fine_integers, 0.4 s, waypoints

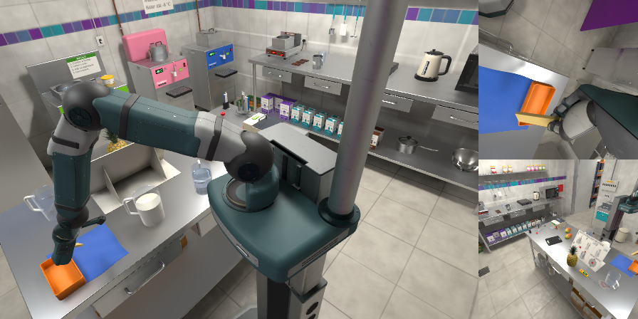R 545 -382 1095, 20 -83 -53, 54 54 -65, 1, tips 16 37 123, 21 54 125, 6 54 125. Base. Camera 340 417 1823, -42 -69 -59, -83 55 -5
54485,-38223,109526,5672,23514,-11979,110,1627,3749,12344,2109,5361,12485,565,5357,12494,0,0,0

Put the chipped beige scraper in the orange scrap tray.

58587,-40958,104508,-1264,23824,-12888,0,2169,7645,10044,1908,2566,10795,489,3777,11595,5,0,2
